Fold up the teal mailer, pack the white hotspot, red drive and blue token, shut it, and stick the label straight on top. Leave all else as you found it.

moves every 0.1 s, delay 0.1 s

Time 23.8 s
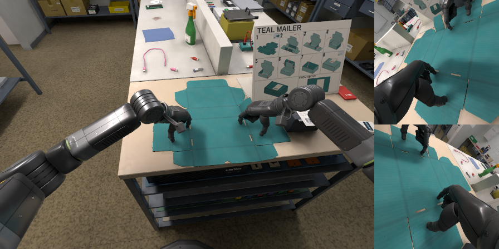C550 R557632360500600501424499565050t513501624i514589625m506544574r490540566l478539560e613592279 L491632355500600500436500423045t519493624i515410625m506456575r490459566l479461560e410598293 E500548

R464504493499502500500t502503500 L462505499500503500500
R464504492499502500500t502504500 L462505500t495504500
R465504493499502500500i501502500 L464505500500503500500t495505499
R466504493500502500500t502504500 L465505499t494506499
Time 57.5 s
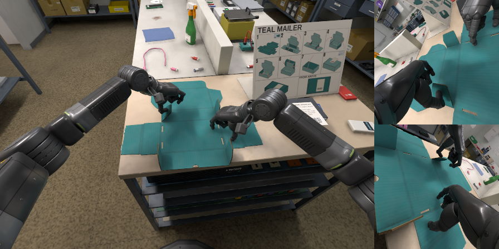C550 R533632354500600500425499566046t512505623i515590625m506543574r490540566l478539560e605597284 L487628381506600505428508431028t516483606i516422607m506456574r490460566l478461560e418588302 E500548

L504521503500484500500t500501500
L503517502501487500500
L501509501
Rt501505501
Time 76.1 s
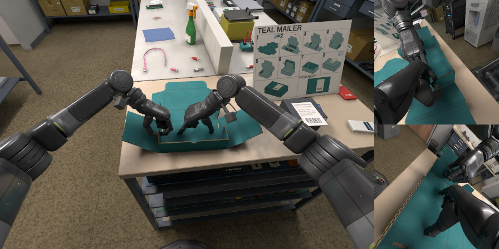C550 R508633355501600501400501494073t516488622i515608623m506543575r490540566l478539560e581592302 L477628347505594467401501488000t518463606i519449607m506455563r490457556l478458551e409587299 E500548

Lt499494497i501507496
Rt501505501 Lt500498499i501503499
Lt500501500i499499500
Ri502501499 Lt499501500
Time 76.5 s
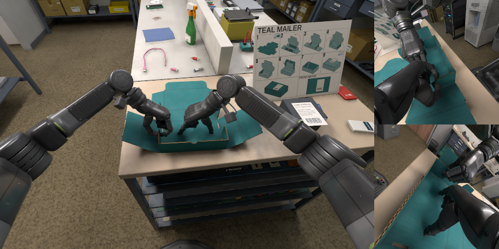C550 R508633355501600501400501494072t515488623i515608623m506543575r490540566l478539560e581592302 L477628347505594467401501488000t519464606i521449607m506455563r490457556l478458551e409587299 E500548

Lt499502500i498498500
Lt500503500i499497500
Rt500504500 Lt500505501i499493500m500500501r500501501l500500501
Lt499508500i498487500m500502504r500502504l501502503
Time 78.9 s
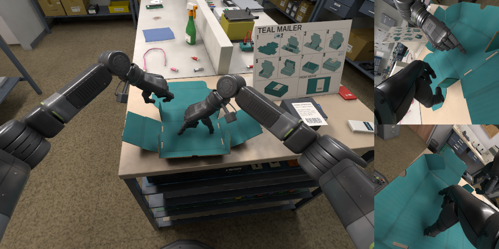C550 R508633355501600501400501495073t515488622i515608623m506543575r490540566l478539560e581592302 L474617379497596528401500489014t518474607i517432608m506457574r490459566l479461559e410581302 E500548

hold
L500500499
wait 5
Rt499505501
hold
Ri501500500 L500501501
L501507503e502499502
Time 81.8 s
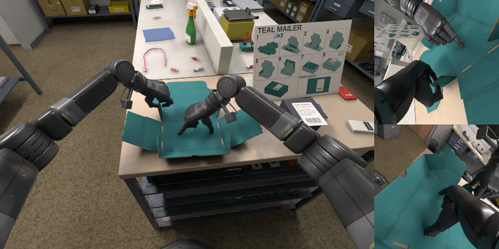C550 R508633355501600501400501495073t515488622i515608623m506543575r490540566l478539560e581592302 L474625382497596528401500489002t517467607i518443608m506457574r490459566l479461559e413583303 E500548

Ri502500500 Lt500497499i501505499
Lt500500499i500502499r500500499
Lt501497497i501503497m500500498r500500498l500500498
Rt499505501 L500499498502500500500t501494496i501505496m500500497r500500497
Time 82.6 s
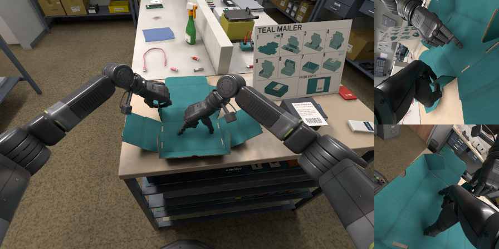C550 R508633355501600501400501495073t516488622i516608623m506543575r490540566l478539560e581592302 L474623379495591540401500489000t517464606i519449607m507456570r490459562l479460556e405585297 E500548

L502495478511500500500t501490495i502509494m500500497r500500497l500499498
L502497477508500500500i502510494m500500497l500500498
Ri500500499 L502501478505500501500t502490495m500500497r500500497l500500498
L502503479
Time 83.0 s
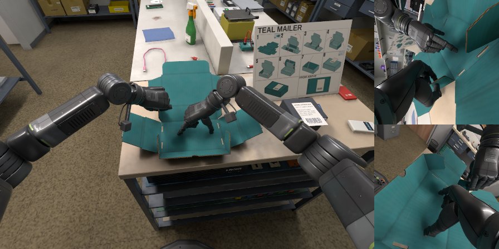C550 R508633355501600501400501495073t516488622i516608623m506543575r490540566l478539560e581592302 L475621371494584553401501489000t517463607i519449608m507456567r491459559l479459554e398587291 E500548

Ri499500499 L502506479m500500497r499499498l500499498
L501509480
Rt498505500 L501511481
L501513483m500499499r500499499
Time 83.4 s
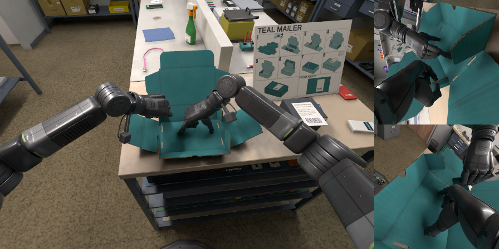C550 R508633355501600501400501494073t515488622i515608623m506543575r490540566l478539560e581592302 L475623364494584554401500489000t516463607i520449608m507456563r490459557l478459552e395589288 E500548

L501515484
L500514488
Rt499504501 L500510493
Ri500499500
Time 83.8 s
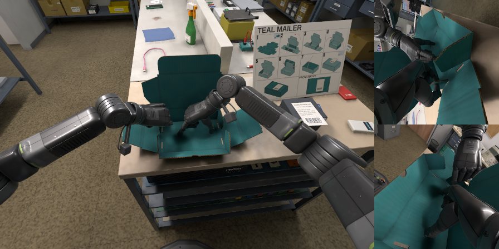C549 R508633355502600501400502494073t515488621i515608622m506543575r490540566l478539560e581592302 L476628359494584554401500489000t517463607i520449608m507455563r490458556l478459551e394591285 E500548

hold
hold
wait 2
Ri501499500 L499502500500500500500
hold
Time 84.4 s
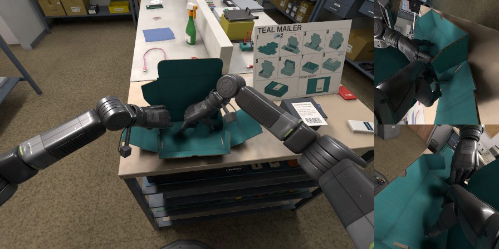C550 R508633355501600501400501494073t515488622i515608623m506543575r490540566l478539560e581592302 L476628359494584555401500489000t517463607i520449608m507455563r490458556l478459551e394592285 E500548

Rt500504501
L500502500
R503509499
R505492499
R507470498t500504501
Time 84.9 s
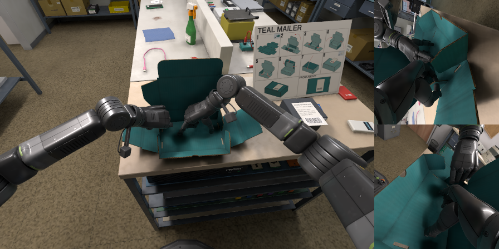C550 R509632355502600500400502494070t515490622i515607623m506543575r490540566l478539560e582592302 L476628358494584555401501489000t517463606i520449608m507455563r490458556l478459551e394592284 E500548

R508451499t500500501
R509444497500500500500t500497500i500502499
R518454491500500503500
R529467485499500506500
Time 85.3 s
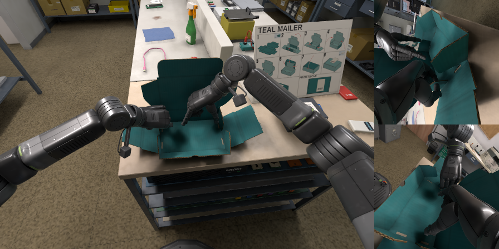C550 R513613353501600501400501495069t515489623i516602625m506543575r490540566l478539560e587585303 L476628358495584555401501489000t517463606i520449608m507455563r490458556l478459551e394591284 E500548

R541482479499499509500
R547493475499499511500
R550499473499498512500e546508462
R550500473499498512500
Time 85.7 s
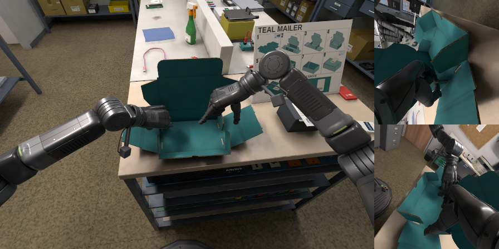C550 R530609344487599500401487493069t515488623i516602625m506543575r490540566l478539560e604588291 L476628358494584555401501489000t517463606i520449608m507455563r490458556l478459551e394591284 E500548

R549499474499498512500
R546500475498499511500
R529500484499499507500
R510499494 Lt503491495i502510493r500499499
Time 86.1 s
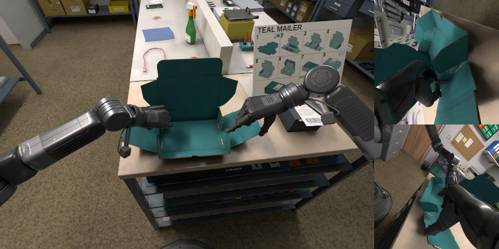C550 R547609335472596498404472492070t515488623i516602625m506543575r490540566l478539560e617589276 L476628358494584555401500489000t517463606i520449608m507455563r490458556l478459551e393592284 E500548

R500499499
hold
hold
hold
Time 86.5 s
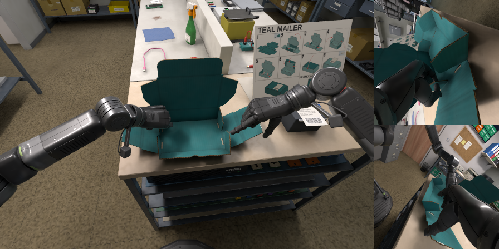C550 R547609335472596498404472491070t515488623i516602625m506543575r490540566l478539560e617589276 L476628358494584555401500489000t517463606i519449607m507455563r490457556l478459551e394592284 E500548

R499499500
R498500500
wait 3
Rt501501501
Rt513508503i501505498m500500504
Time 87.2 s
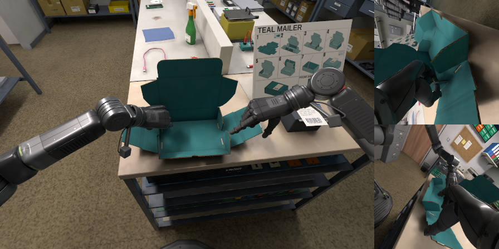C550 R547609335472596498404472491070t515488623i516602625m506543575r490540566l478539560e617589276 L476628358494584555401500489000t517463606i519449607m507455563r490457556l478459551e394592284 E500548

Rt545535498i504523489m499508528r500499513l500500502
Rt560566481i507533481m497549550r496522546l497506527
Rt544587461i509534477m498593534r492573549l489539544
Rt504584453i508524480m499596503r492603516l477572529
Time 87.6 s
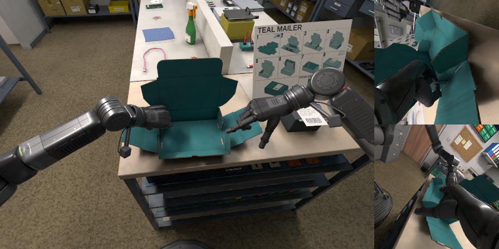C550 R547609335472596498404472491046t578547608i522629611m504587626r487560612l477545587e617589276 L476628358494584555401500489000t517463606i519449607m507455563r490457556l478459551e394592284 E500548

Rt481555468m500562481r496584486l481573502
Ri502507492l495546485
Rm500509491r500511491l500515489
R499501499t493504498i500503496m500506494l502507494
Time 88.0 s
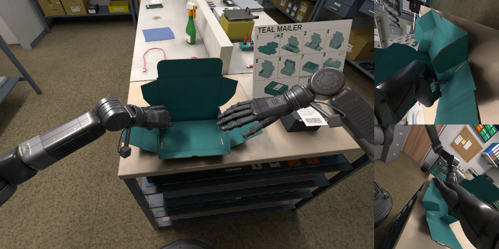C550 R547609335472596498404472491028t560601576i526640601m504649606r482644598l459617590e617589276 L476628358494584555401500489000t517463606i519449607m507455563r490457556l478459551e394592284 E500548

R499514499t496502499r500501499
R499531499r500500499
R500541499l500502498
R500541499r500499500
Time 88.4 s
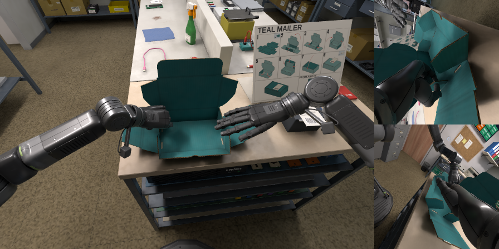C550 R547621335472596498404472492028t556603575i526640601m504653602r482643601l460622586e616592274 L476628358494584555401500489000t517463606i519449607m507455563r490457556l478459551e394592284 E500548

R500533500500500500500r500499500
R499524500r500503496
R499515506
R498512512
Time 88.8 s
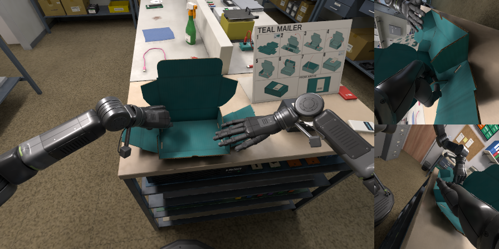C550 R547630336472596498405471492028t556603575i526640601m504653602r483643600l460623585e614596273 L476628358494584555401500489000t517463606i519449607m507455563r490457556l478459551e394592284 E500548

R498511517r500502496
R498509519r500503496 Lt503491496
R498510519i499502498r500503495
R497510519i499501499r500503495
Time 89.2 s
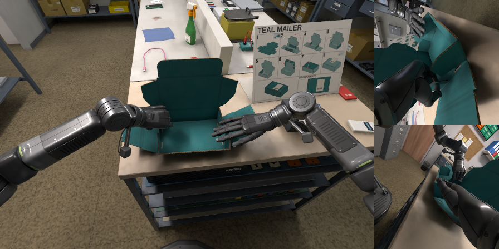C550 R546632344470595498405470491031t556603575i527645595m504653602r483643600l460623585e609598279 L476628358494584555401500489000t517463606i519449607m507455563r490457556l478459551e394592284 E500548

R497513518r500499500
R496514517i500499501
R495517514i500497503
R495519511i501496505r499504494
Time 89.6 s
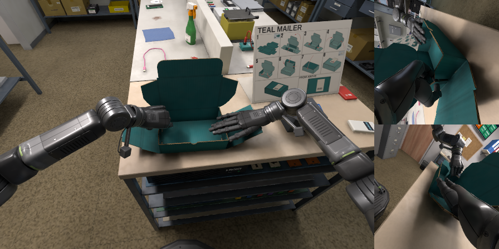C550 R544636351469595498405469491032t556603575i526649590m504653602r483640604l462624584e603598285 L476628358494584555401500489000t517463606i519449607m507455563r490457556l478459551e394592284 E500548

R497518506t499501500i501495505
Ri502495505r498505494l497497503
Ri502494506r498504494
Ri503494505l496497504
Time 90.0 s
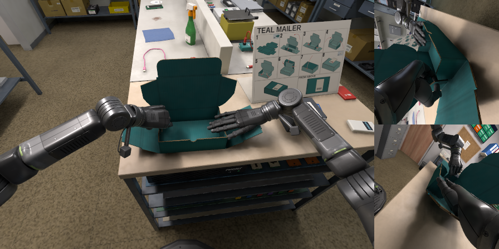C549 R544637353467594499406467490031t556604573i526648591m504653602r483643600l465625582e601599287 L476628359494583555401500489000t517463606i519449608m507455563r490457556l478459551e394592285 E500548

R500515500i503495505r499503495
Rt499499502r499503495l493496504 L499500501500500500500
Ri502495505r499502495l492494506 L499500502
Rt498499503i501494506r499499499l494494507
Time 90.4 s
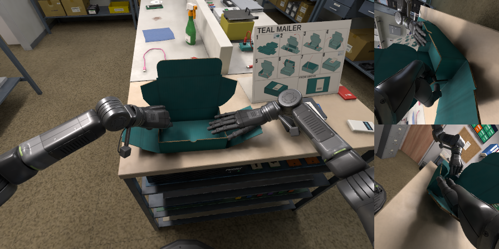C549 R543637353467594499406467489030t557604572i528645593m504653602r482645598l463627580e601599286 L476628359494583555401501489000t517463606i519449608m507455563r490457556l478459551e394592285 E500548

Rt497499504r500501496l494492509
Rt496499504i501495506r500501500l493491510
Rr501501500l493490511
Rt496499504i500497505l492490511
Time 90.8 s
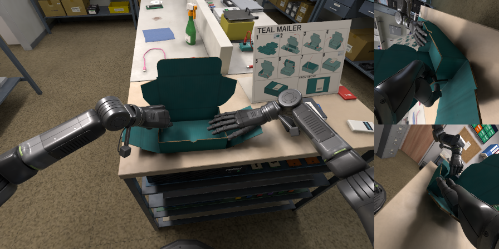C549 R543637353467594500406467489029t557604574i527643596m504653602r482646596l462626581e601599286 L476628359494583555401501489000t517463606i519449608m507455563r490457556l478459551e394592285 E500548

Ri501499502l492491509
Rt496500503i501499502l492490509 L500500502
Rt496500503i501497504 Lt503492497i502509493
Ri501495506l493489510 Lt501497499i501504498
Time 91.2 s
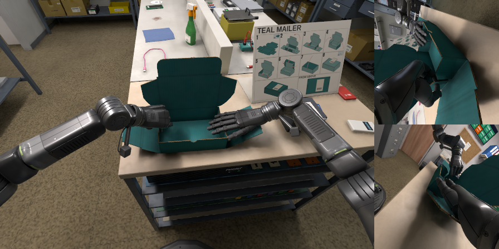C549 R543637353467594500406467488030t556603575i527645595m504653602r483645597l460624583e601599286 L476627359494583555401500489000t517463606i519449608m507455563r490457556l478459551e394591285 E500548

Rt495500502l493490509 L499501501t500501500i500499500
Rt498500502i501496505l494490509
Rt497500502i501496505l494490509 Lt500502500i499498500
Rt496501502i501496505l495490509 Lt500503500i499498500
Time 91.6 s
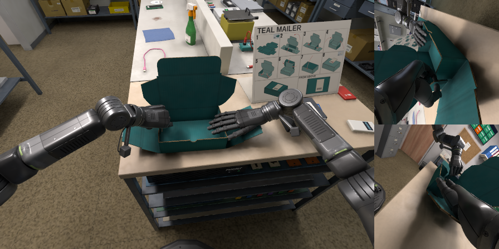C549 R544636353467594501406467488030t556603575i527644596m504653602r483645597l458623584e601599286 L476628359494583555401500489000t517465607i519448608m507455563r490457556l478459551e394592285 E500548

Ri501495506l496490509 Lt500505500i499495500m500500501r500500501
Ri501494507 Lt500509500i498487500m500500502r500503503l500501504
Rt497500501i501495506l497490510 Lt500508499i498487500m500502507r500502506l500501503
Rt496501501 Lt500505500i499490500m500502508r500501504l501503504
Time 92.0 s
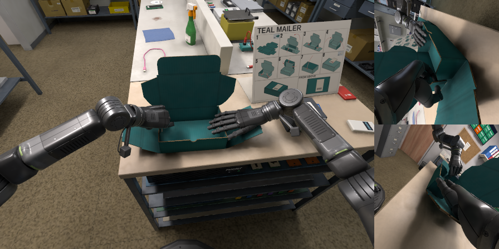C549 R544636353466594501406467489030t556603576i526643598m504653602r483645597l457622585e601599286 L476628359494583555401500489012t517473606i518437608m507456565r490460559l478459554e394592285 E500548

Ri502496505l498490510 Lt501501500m500501508r500500503l501501504
Rt496501500l498490509 Lm500500502r500500502l500501504
Rt497501500i503496505l499490509 Lm499500503r500500502
Rt498501499 L499493502499500500500m499500504r500500502l500500502
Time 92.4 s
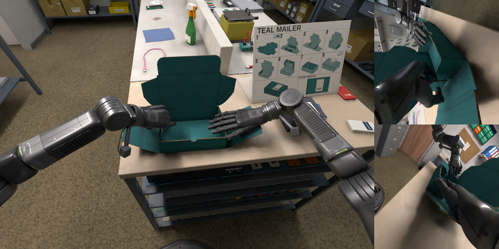C549 R544636354466594502406467489031t555603576i526644596m504653602r483645597l459621586e601599286 L476627359494583555401500489014t517474606i517432608m507457571r490460563l478461558e394592285 E500548

Rt497502499l499492508 L500481501r500500502
Ri503493508l498492508 L499471501m500499503r500500502
Rt496502499i502492508l498492507 L498469500m500499500r500500502
Rt497502499i502492508l498493507 L490470498495500497500
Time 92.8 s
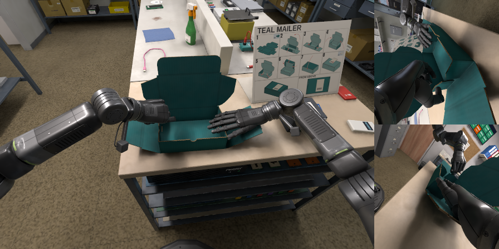C549 R544636353466594501406467489030t556603575i526644597m504653602r483645597l460621587e601599286 L476617358494584555401501489015t518474606i517432608m506457575r490460565l478461559e393588287 E500548

Ri503494506 L481474496490500495500
Rt496502499i503496504 L473479494486500493500
Rl496492507 L470485493484500492500
Rl496492507 L468488492483500492500
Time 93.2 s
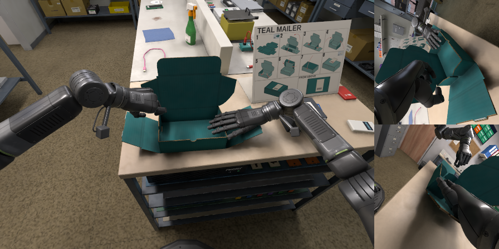C549 R544636353467594501406467489029t556604574i527642598m504653602r483645597l461623585e601599286 L467609355502592540401507488015t518474606i517432608m506456574r490460566l479461559e387582284 E500548

Rt497501500l496492507 L469489492484501492500
Ri503497504l496493507 L470489492484501492500
Rl496492508 L471489493484501492500
Rl495492508 L470489493483500492500
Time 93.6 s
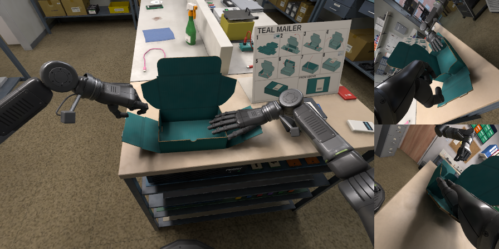C549 R544636353467594501406467489030t556604574i527644596m504653602r483645597l461623585e601599286 L455604350513597519402516487015t518474606i517432608m506456574r490460566l479461559e382578280 E500548

Rt496501500l495492508 L470490493484500493500
L479493495489500495500
hold
Rl495492507 L499500501498500500500
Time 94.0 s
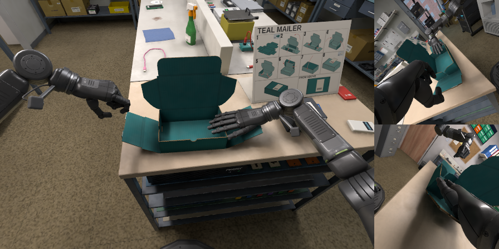C549 R544636353467594501406467489030t556604574i527644596m504653602r483645597l460624584e602599286 L447601346521598504404521484015t518474606i517432608m506456574r490460566l479461559e380577278 E500548

Rt495502500i503494506
Rl495492508
Ri503494506l496492508
Rt496501500
